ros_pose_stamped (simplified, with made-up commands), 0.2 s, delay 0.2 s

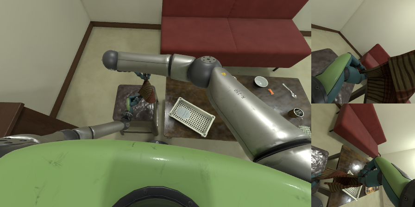R 488 105 387, -16 -39 -91, 92 -40 1, 0, tips 15 36 125, 24 49 125, 5 49 126, -10 43 56, -22 42 51. L 478 160 168, 69 -71 -9, -72 -70 0, 0, tips 14 -37 125, 19 -51 126, 6 -45 63, -10 -43 56, -22 -42 51. Camera 108 7 927, 39 5 -92, 12 -99 0
right_pose: {position: {x: 0.4882, y: 0.1047, z: 0.3868}, orientation: {x: 0.817, y: 0.536, z: -0.177, w: 0.120}}
right_gripper: {position: 0.0000}
right_thumb: {thumb_x: 0.0154, thumb_y: 0.0363, thumb_z: 0.1254}
right_index: {index_x: 0.0236, index_y: 0.0487, index_z: 0.1252}
right_middle: {middle_x: 0.0050, middle_y: 0.0486, middle_z: 0.1257}
right_ring: {ring_x: -0.0099, ring_y: 0.0434, ring_z: 0.0556}
right_little: {little_x: -0.0220, little_y: 0.0421, little_z: 0.0506}
left_pose: {position: {x: 0.4780, y: 0.1602, z: 0.1675}, orientation: {x: 0.680, y: -0.289, z: 0.621, w: 0.261}}
left_gripper: {position: 0.0000}
left_thumb: {thumb_x: 0.0141, thumb_y: -0.0366, thumb_z: 0.1252}
left_index: {index_x: 0.0189, index_y: -0.0513, index_z: 0.1258}
left_middle: {middle_x: 0.0063, middle_y: -0.0447, middle_z: 0.0628}
left_ring: {ring_x: -0.0101, ring_y: -0.0433, ring_z: 0.0559}
left_little: {little_x: -0.0219, little_y: -0.0416, little_z: 0.0511}

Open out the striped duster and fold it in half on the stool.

right_pose: {position: {x: 0.4792, y: 0.1010, z: 0.3716}, orientation: {x: 0.791, y: 0.585, z: -0.148, w: 0.103}}
right_thumb: {thumb_x: 0.0164, thumb_y: 0.0555, thumb_z: 0.1188}
right_index: {index_x: 0.0208, index_y: 0.0396, index_z: 0.1216}
right_middle: {middle_x: 0.0050, middle_y: 0.0404, middle_z: 0.1211}
right_ring: {ring_x: -0.0101, ring_y: 0.0430, ring_z: 0.0557}
right_little: {little_x: -0.0213, little_y: 0.0413, little_z: 0.0513}
left_pose: {position: {x: 0.4668, y: 0.1777, z: 0.1689}, orientation: {x: 0.687, y: -0.345, z: 0.591, w: 0.243}}
left_thumb: {thumb_x: 0.0163, thumb_y: -0.0559, thumb_z: 0.1184}
left_index: {index_x: 0.0191, index_y: -0.0348, index_z: 0.1184}
left_middle: {middle_x: 0.0063, middle_y: -0.0447, middle_z: 0.0627}
left_ring: {ring_x: -0.0103, ring_y: -0.0435, ring_z: 0.0556}
left_little: {little_x: -0.0214, little_y: -0.0415, little_z: 0.0515}
